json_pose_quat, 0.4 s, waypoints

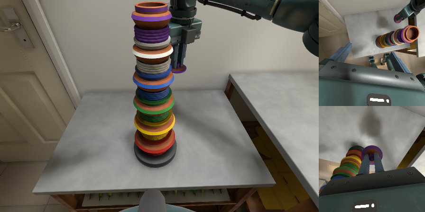R 567 -75 264, 3 2 -100, 50 -87 0, 15. L 395 175 499, 39 -16 -91, -38 -92 0, 110. Base. Camera 113 -3 491, 74 -3 -67, -4 -100 0
{"right": {"position": [0.567, -0.075, 0.264], "rotation": [0.004, -0.966, -0.257, -0.019], "gripper": 0.015}, "left": {"position": [0.395, 0.175, 0.499], "rotation": [0.043, 0.958, -0.190, 0.212], "gripper": 0.110}, "base": [0.000, 0.000, 0.000]}

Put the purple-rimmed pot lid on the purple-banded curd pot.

{"right": {"position": [0.549, -0.075, 0.358], "rotation": [0.004, -0.966, -0.257, -0.018], "gripper": 0.000}, "left": {"position": [0.428, 0.191, 0.476], "rotation": [0.041, 0.958, -0.190, 0.211]}}
